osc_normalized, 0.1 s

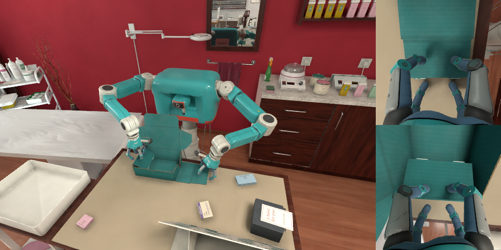R 506 -122 93, -2 1 -100, 82 -57 -2, 50, tips 0 -32 123, 32 0 123, 0 32 124, -31 0 123. L 461 252 29, 3 -32 -95, -63 -74 23, 66, tips 0 40 123, 40 0 123, 0 -40 123, -41 0 123. Base. Camera 1163 422 817, -78 -29 -56, -32 95 -4

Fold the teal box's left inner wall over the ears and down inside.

[0.000, 0.000, 0.000, 0.000, 0.000, 0.000, 0.21, 0.000, 0.000, 0.000, 0.000, 0.000, 0.000, 0.000, 0.000, 0.000, 0.000, 0.000, 0.000, 0.007, -0.023, 0.003, 0.006, -0.003, 0.003, -0.06, 0.000, 0.000, 0.000, 0.000, 0.000, 0.000, 0.000, -0.006, 0.000, 0.000, 0.000, 0.000, 0.000, 0.000, 0.000]
